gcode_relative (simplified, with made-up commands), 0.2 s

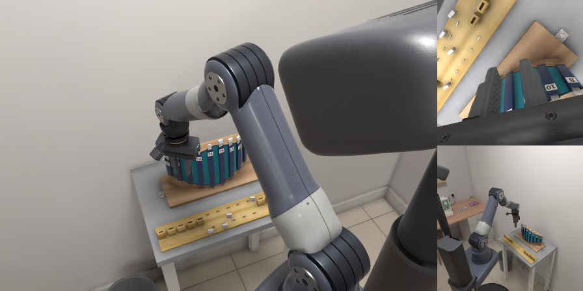R 559 -65 181, 0 0 -100, 87 49 0, 25. Base. Camera -66 370 976, 53 -50 -68, -71 -70 -4

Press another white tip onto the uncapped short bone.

G91 G1 X-36.3 Y5.0 Z-31.8 A0.0 B-0.1 C5.9 S24.6
